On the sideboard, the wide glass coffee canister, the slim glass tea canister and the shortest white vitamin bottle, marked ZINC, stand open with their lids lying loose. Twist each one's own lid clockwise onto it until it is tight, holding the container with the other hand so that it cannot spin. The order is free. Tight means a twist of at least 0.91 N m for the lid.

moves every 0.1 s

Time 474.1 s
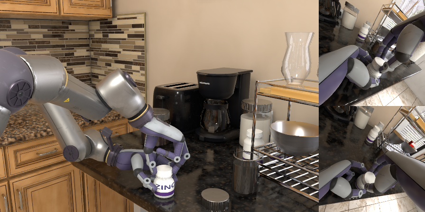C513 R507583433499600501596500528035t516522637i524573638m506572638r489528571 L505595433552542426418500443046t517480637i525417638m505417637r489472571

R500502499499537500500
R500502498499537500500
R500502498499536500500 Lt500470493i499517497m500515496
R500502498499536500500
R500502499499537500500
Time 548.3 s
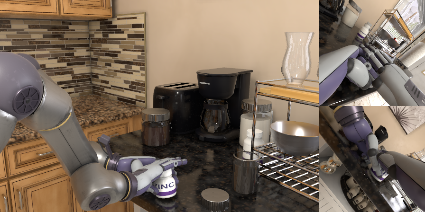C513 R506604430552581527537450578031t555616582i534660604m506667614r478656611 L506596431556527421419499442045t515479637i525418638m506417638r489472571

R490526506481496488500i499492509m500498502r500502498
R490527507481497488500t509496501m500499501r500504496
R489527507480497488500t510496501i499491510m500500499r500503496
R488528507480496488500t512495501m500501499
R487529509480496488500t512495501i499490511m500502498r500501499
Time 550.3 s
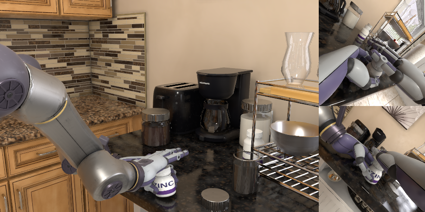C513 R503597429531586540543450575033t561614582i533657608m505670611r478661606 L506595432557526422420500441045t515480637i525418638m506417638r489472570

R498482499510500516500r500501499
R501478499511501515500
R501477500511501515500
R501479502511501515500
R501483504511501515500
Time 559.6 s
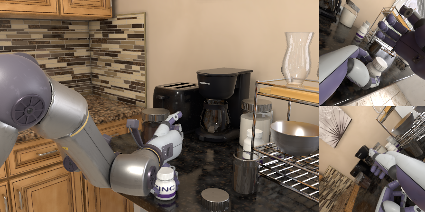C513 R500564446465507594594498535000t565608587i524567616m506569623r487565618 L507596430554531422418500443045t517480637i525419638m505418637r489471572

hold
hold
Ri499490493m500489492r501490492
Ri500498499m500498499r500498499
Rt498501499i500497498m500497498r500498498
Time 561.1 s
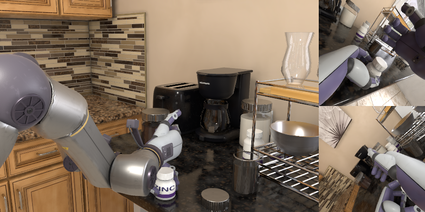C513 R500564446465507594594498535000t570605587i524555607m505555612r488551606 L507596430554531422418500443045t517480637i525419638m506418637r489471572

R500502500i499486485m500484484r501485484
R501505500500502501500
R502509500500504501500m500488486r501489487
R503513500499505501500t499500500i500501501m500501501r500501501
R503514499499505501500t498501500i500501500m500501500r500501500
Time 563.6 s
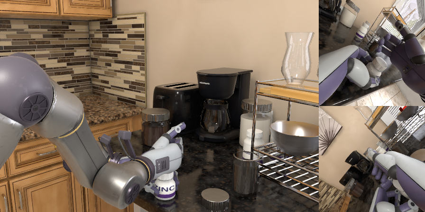C513 R504571446487507599599500513000t571605588i524554605m506551609r488547603 L507596430554531422418500443045t517480637i525418638m506417638r489472570

R504503500500510500500
R504503500500510500500
R504503500500510500500m500501501 L500502500
R504503500500510500500
R503504501500508500500
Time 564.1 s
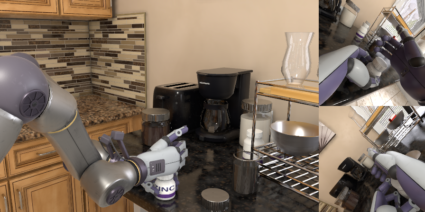C513 R507573446505507600600500495000t571605588i524556608m505556613r488552607 L507596430554531422418500443045t517480637i525419638m505417638r489472570

R502506500500505500500
R501508500
R501509500500501500500
R500509500
R500509500
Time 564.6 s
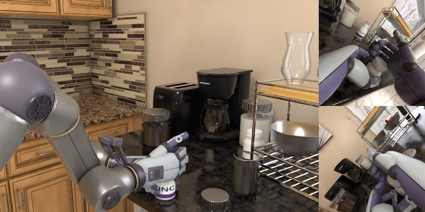C513 R507577446508507599600500492000t571605588i524556608m506556613r488552607 L507596430554531422418500443045t517480637i525419638m505417638r489472570

R500508500
R500506500
R500504501
hold
hold
hold
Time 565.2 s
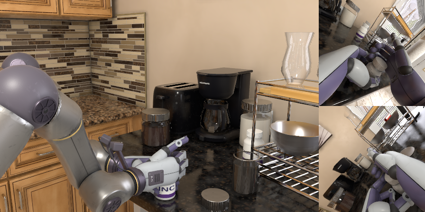C513 R507580446508507599600500491000t571605588i524556608m505556613r488552607 L507596430554531422418500443045t517480637i525419638m506417638r489472570

Ri499486486m500484484r501486484
R499501501
Ri499487484m500486483r501487483
Ri500501501m500501501r500501501
R499501500t498501500i500501500m500501500r500501500
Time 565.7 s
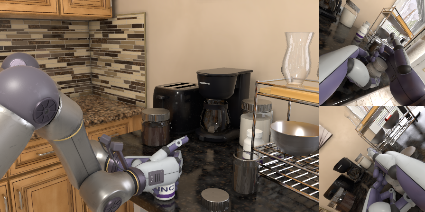C513 R508580446508507599600500492000t571605588i523541592m506540596r488539595 L507596430554530422418500443045t516481637i525420638m505418638r489472570

Rt496502499i500500499m500500499r500500499
Ri500499498m500499497r500499498
Rt496502499i500499497m500499497r500499497
Rt495502499i500499497m500499497
Rt495502499i500498495m500498495r500498496
Rt496502499i500499495m500498495r500498496
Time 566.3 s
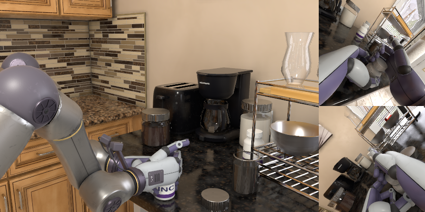C513 R507580446508507599600500492000t563609586i523541588m505539592r488541595 L507596430554530422418500443045t516481637i525420638m506418638r489472570

Rt497501499i500499495m500499495
Ri500499495m500499495r500498496
Ri500499495m500499495
Rt499500500m500499495
Ri500499495m500499495
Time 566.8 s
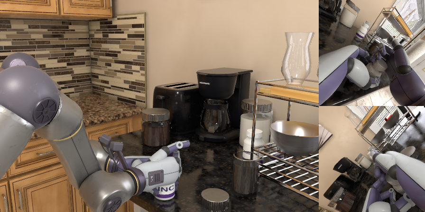C513 R507580446508507599600500492000t560610585i523539584m505537585r488540594 L507596430554530422418500443045t516481637i525420638m505418638r489472570

Rm500499495
Ri500499495m500499495
Rm500500495
R499502499500501501500i500500495m500500495
R500504499i500500495m500500495
R500505500501502500500i500500495m500500495r500498496
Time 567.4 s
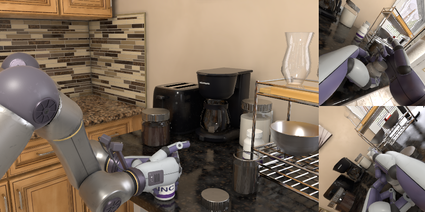C513 R507580446508507599600500492000t559610585i523536580m506534582r488540594 L507596430554530422418500443045t516481637i525420638m505418638r489472570

R500506500i500500495m500500495
R499508500501502501500i500500495m500500495
R499509500502502501500i500500495m500500495r500498496
R499509500502502501500i500500495m500500495
R499510500m500500495
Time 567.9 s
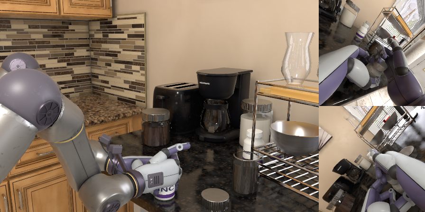C513 R508581446511505599599499489000t559610585i522534577m505532579r488539593 L507596430554531422418500443045t516481637i525420638m505418638r489472570

R499511500501502502500i500500495m500500495r500498496
Rm500500495
Ri500500495m500500495
Ri500500495m500500495r500499496
hold
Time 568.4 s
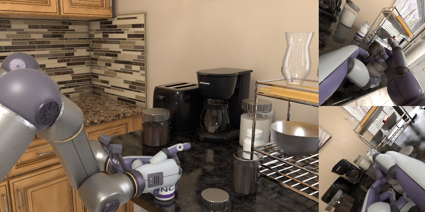C513 R508581446512505599599499488000t559610585i522532574m505532578r489538592 L507596430554531422418500443045t516481637i525420638m505418638r489472570

R499511499501502501500i500500495m500500495
R499513499501504501500
R499514499501505501500i500500495m500500495
R500515499501506501500m500500495
R500516499501506502500r500499496
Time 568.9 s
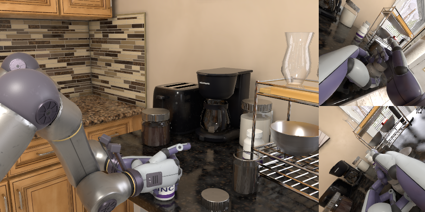C513 R509581446517506598598498483000t559610585i522530569m506531577r489538592 L507596430554531422418500443045t516481637i525420638m506418638r489472570

R500518499501506502500m500500495
R500519499501506501500r500499496
R500519499501505501500m500500495r500499496
R499520499502504502500m500500495r500499496
Rr500499496
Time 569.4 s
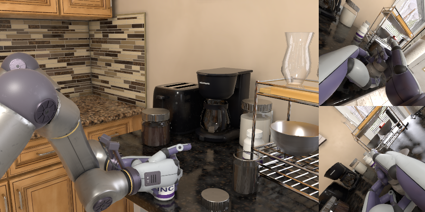C513 R510581446524508597597498476000t559610585i522530569m505530575r489536591 L506596430554531421417500444045t516481637i525420638m505419638r489472570

Rm500500495r500499496
R498519499
Rm500500495
R498520499503503501500r500499496
R499522499504505501500
R499523498504506501500m500501495r500499495
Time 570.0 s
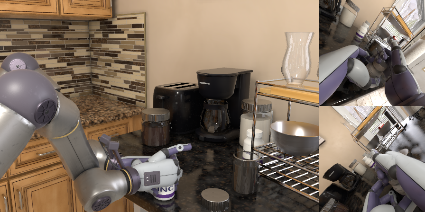C513 R511581446527507596596498473000t559610585i522530569m505529573r489535590 L506596430554530421417500444045t516481637i525420638m506419638r489472570

R499524498504507501500
R499526499504507501500r500499495
R499527499504506501500m500501495
R498527499504505501500
Rm500501495r500499495
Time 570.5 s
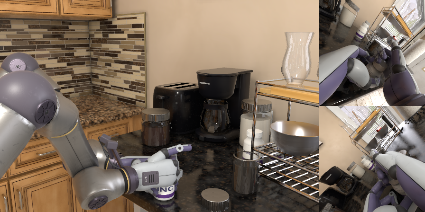C513 R512581446532507594595498468000t559610585i522530569m505529572r489534589 L506596430553530421417500444045t516481637i525420638m505419638r489472570

hold
Li499514497m500513497
Rm500501495r500499495
R498527499505505501500
R499527498505508501500
R499527498504509500500m500501495r500499495
R499527498505508500500
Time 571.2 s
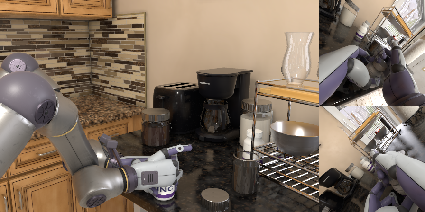C513 R512581446537507593593497464000t559610585i522530569m505528571r489533588 L506596430553530421417500444045t516481637i525420638m506418638r489472570

Rm500501495
Rm500501495r500499495
hold
hold
R498527499503506500500m500501495r500499495
R498527499502508500500
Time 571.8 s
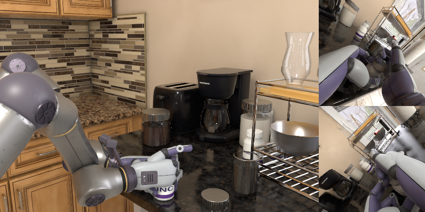C513 R513581446538507592592498462000t559610585i522530569m505528570r489532588 L506596430553531421417500444045t516481637i525420638m505419638r489472570

R498527498502508500500m500501494r500499494
R499527498502508500500
R499527498502508500500
R498527498502508500500m500501494 L502503501
Rr500499494
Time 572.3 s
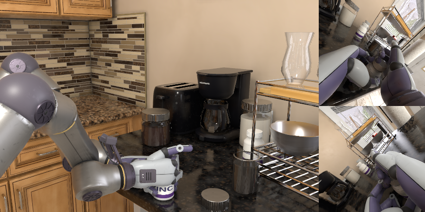C513 R514582445545511589589496455000t559610585i522530569m505527567r489531587 L506596430553530421417500444045t516481637i525420638m505419638r489472570

R497527498m500501495
Rm500501495
Rr500500493
hold
R497526497504506499500
R498527497504508499500
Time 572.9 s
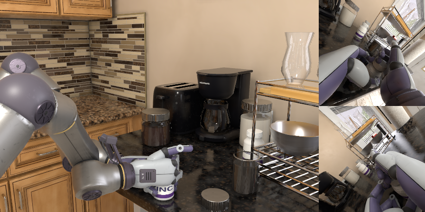C513 R515582445547511587588496453000t559610585i522530569m506526565r489530586 L506596430553530421417500444045t516481637i525420638m505419638r489472570

R498527497503509499500 Lt503468492i500513497
R498527496503509499500r500500493
hold
R497526498504505498500
hold
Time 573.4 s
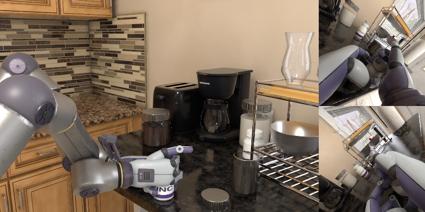C513 R516582444553511584585496447000t559610585i522530569m506526563r489530587 L506596430553530421417500444045t516481637i525420638m505419638r489472570

hold
R497523499503503499500
R497520499503501499500
R497516499503500498500
R497512500502499498500
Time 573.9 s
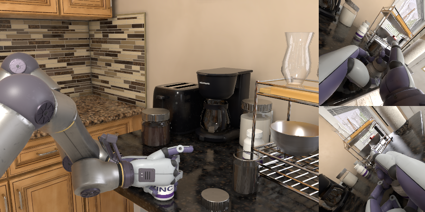C513 R515582445551512585586497449000t559610585i522530569m505526563r489530587 L506596430553530421417500444045t516481637i525420638m505419638r489472570

R498508500502499499500
R499505499501498499500
R499501500501498499500
R499499500501499499500
R499498499
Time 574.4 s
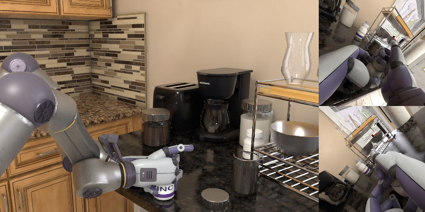C513 R515582446545512588589497455000t559610585i522530569m506526563r489530586 L506596430554530421417500444045t517481637i525420638m505419638r489472570

R500499499
hold
L501503500
Rr500500494
Rr500500495
Ri500501499m500501499
R500500500496500502500r500500496
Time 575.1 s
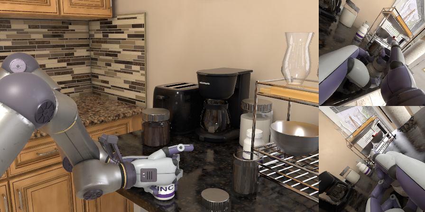C513 R515581446545511588589497455000t559610585i522530569m506526563r489530586 L506596430554530422418500443045t517481637i525420638m505419638r489472570

R500501501494499504500m500501500
R497500502496493503500i500500499
R493499503498485501500r500500496
R491499503498481500500t501500500
R491499503498481500500t502500500m500500499
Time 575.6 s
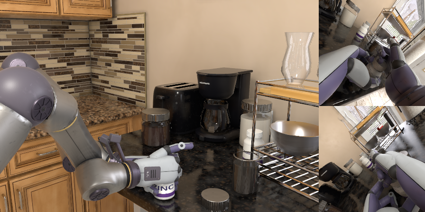C513 R512582447531517594595498469000t559610585i522530569m506526564r489531587 L507596430554530422418500443045t518481637i525420638m505419638r489472570

R490500502499481500500t502499501
R490500501499482500500t502499501
R493500500499488501500t502499501
Rt502499500
Rt502499500
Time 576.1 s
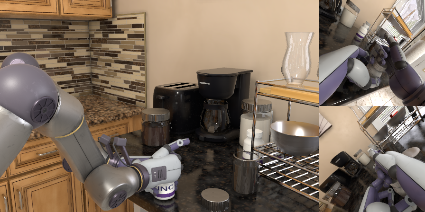C513 R508582449503518598600498497000t563609586i522530568m506526563r489531587 L507596430555530422418501443045t517481637i525421638m505419638r489472570

hold
Rt502500500i500501503m500501504r500501501
R499501499 Lt500468492i500512498m500513496
R500503499i500501502m500501502r500501500
R500505499t498500500i500501500m500501501
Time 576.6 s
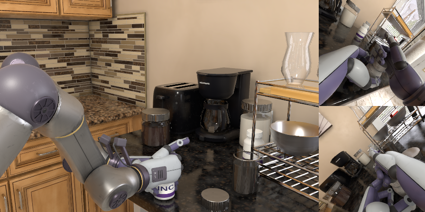C513 R508582448503518598600498497000t565608586i522531571m505527566r489533589 L507596430555530422418500443045t517481637i525420638m505419638r489472570

R500507498501501501500t497501500m500502500r500500498 Lt500467491i500512497
R499509498502501501500t497501500i500501499
R499511499502501501500t497501499i500501495m500501494r500497490
R498514499
R498516499502501502500
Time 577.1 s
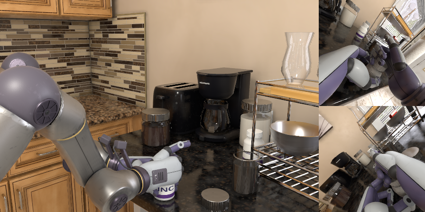C513 R508583448504516599600497497000t561609586i522530569m506526565r489531586 L507596430554531422418500443045t517481637i525420638m506419638r489472570

R497519499t499500500i500501497
R497522498502501503500
R497524498503501503500
R497526498 Lt500468492i500512498
R497527498503503503500
R498527497503505503500
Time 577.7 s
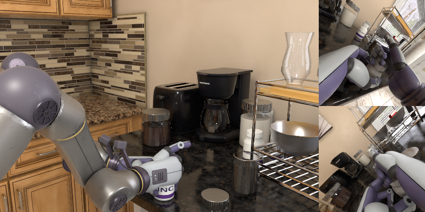C513 R508583448505516599600497496000t560610586i522530569m506526564r489531585 L506596430554531422418500443045t517482637i525421638m505419638r489472570

R499526497504506503500
R500526497504506503500
R500526498504506502500
R500526498505507502500
hold
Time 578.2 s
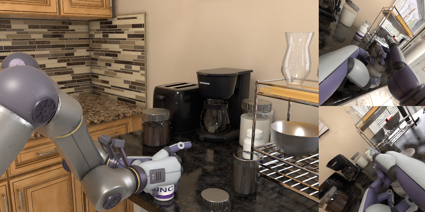C513 R509583448512517598599497488000t560610586i522530569m505526563r489530584 L506596430554531421417500444045t517482637i525421638m506419638r489472570

hold
hold
R499526498505504502500
R500526497505506502500
R501526497505507502500
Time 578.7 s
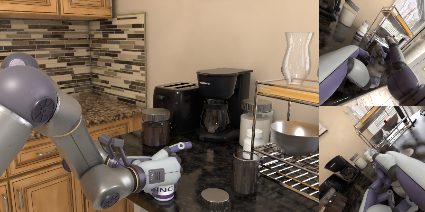C513 R510583448514517598599497486000t560610586i522530569m505526562r489530584 L506596430553531421417500444045t517482637i525421638m505419638r489472570

R502526498505508502500
R502526497505508501500
R502526497505508501500
R502526498505508501500r500500495 Li500512497
R502526498505507501500
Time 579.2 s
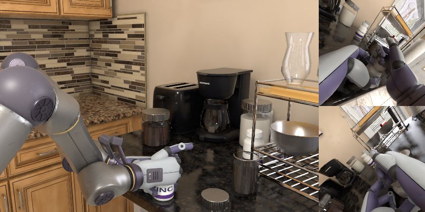C513 R512583447524517596597498476000t560610586i522530569m505525560r489529583 L506596429553531421417500444045t516482637i525420638m506419638r489472570

Rr500500495
R501526498
Rr500500495
hold
R500526498505504500500
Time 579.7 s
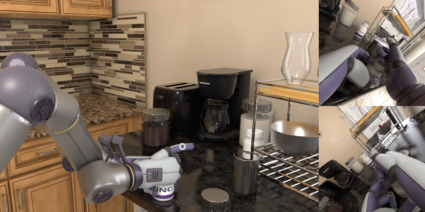C513 R512583447526517595597499474000t560610586i522530569m505525560r489529583 L506596429553531421417500444045t516482637i525420638m506419638r489472570

R501526497505505500500
R502526497505507500500
R502526497505509499500r500500495
R502526496505509499500
R502526497505509500500r500500494
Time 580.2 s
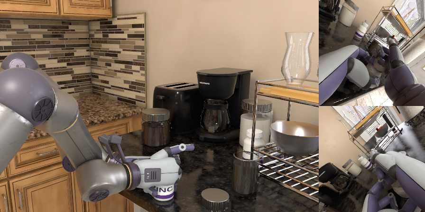C513 R513583447533517593594498466000t560610586i522530569m505525560r489528582 L506596429553531421417500445045t516481637i525420638m506419638r489472570

R502526497505508500500
R501526497505506500500r500500494
hold
R500525497
hold
Rr500500494
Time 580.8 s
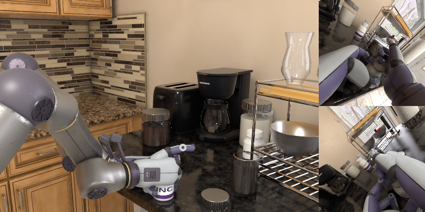C513 R514583446536518592593499463000t560610586i522530569m505525560r489528582 L506596429553531421417500445045t516481637i525420638m506419638r489472570

R500527497504505500500
R501528497503506502500
R501529497502506503500
R501530496502507503500
R501530496502507503500
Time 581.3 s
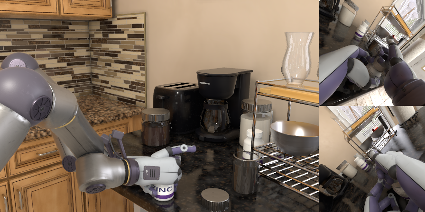C513 R515584446539522589591502459000t560610586i522530569m505525559r489527582 L506596429552531421417500445045t516481637i525420638m506419638r489472570

R501531496502506503500
R500530496502505502500
hold
hold
hold
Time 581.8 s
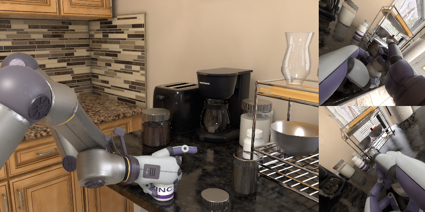C513 R515584446540526588591504458000t560610586i522530569m505525559r489527582 L506596429552531421417500445045t516481637i525420638m506419638r489472570

R500529496504506499500
R501529495504508499500
R501529494504509498500
R502529494504509498500
R502529495504509498500
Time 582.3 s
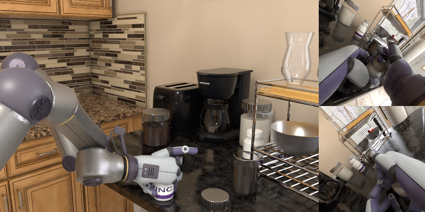C513 R516584445546525585587504451000t560610586i522530569m505524559r489527581 L506596429552531420416500445045t516481637i525420638m505419638r489472570

R501529495504509498500 Lt503468492i500512497m499513496
R500529495r500500494
hold
hold
R499526496503503498500
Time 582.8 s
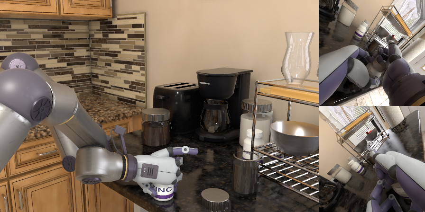C513 R517584445549526583586505449000t560610586i522530569m506524559r489527581 L506596429552531420416500445045t516482637i525420638m506419638r489472570

R499523497503502498500
R499520497503501498500
R498516498502500498500 L502502502
R498512498502499498500
R498509498502499498500 L501503502
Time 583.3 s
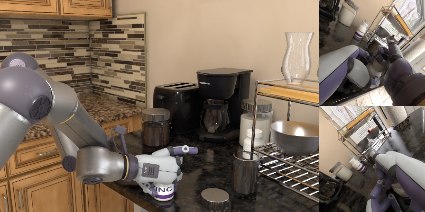C513 R516584445545526586588505453000t560610586i522530569m505525559r489527582 L506596429553531421417500445045t516482637i525420638m505419638r489472570

R498505498501498498500
R498502498500498498500
R498500498500498499500 L500502501
R498498499500499499500
R499497498500500499500
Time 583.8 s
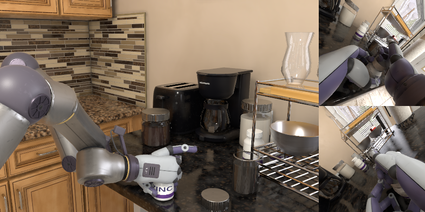C513 R515584446541525588590504457000t560610586i522530569m506525561r489528583 L506596429553530421417500444045t517481637i525420638m505419638r489472570

hold
hold
hold
Rt499501500m500502500r500500494
R500499498498500500500i500501499m500502501
R498499499498496500500r500500495
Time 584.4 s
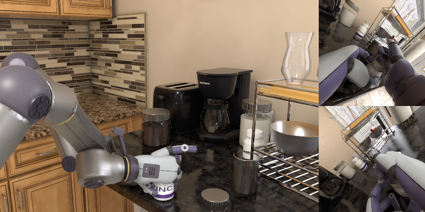C513 R515583446540524588591503458000t559610586i522530569m506525561r489528583 L506596429554530421417500444045t517481637i525420638m505419638r489472570

R495498500498491499500m500501501
R494498501498487499500
R493499501498485500500i500500499r500499495 L500503501
R493499501498485500500t501499500
R493499501499486500500t502499500
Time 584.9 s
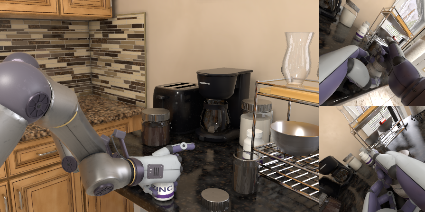C513 R511583448520525595598502479000t559610586i522530569m505526563r489528584 L506596429554530422418500443045t517482637i525420638m505420638r489472570

R495499499499491501500t503499500m500501500 Li500511498m499513496
Li500511498m499513496
R499500499t503499501 Li500511498m499512496
Li500511498m499512496
Rt502499501i500501503m500501504r500502502 Li500511498m499512496
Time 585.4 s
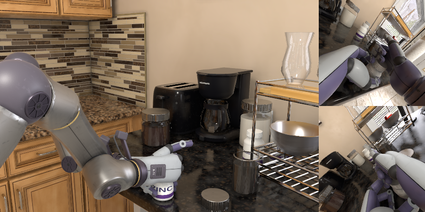C513 R510583448512525596599502487000t563609586i522530569m506526563r489529584 L506596429555530422418501443045t517482637i525421638m506420638r489472570

R499501499t502499500r500501501 Li500511498m499512496
R498502499t501500500i500501501m500501502r500501500 Li500511498m499512496
R499505499500501501500t499500500i500501500m500501501r500501499 Lt502466491i500511498m499513496
R499507499500502501500t497501500m500502500r500500498 Lt502467491i500511497m499513496
R499509499501502501500r500500498 Li500511497m499513496
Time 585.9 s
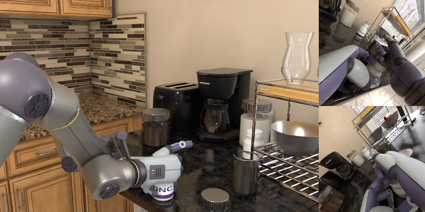C513 R510583448512525596599502487000t563609587i522531571m505527567r489531587 L506596429554531422418500443045t517482637i525420638m505420638r489472570

R499511500501502501500t497501499i500501495m500501494r500496488 Li500511498m499513496
R499514499501502501500 Lt501468492i500511498m499513496
R498516499502502501500 Li500511498m499513496
R497518499502502502500i500501497 Li500511498m499513496
R497521499502502502500t499500500 Li500511498m499512496
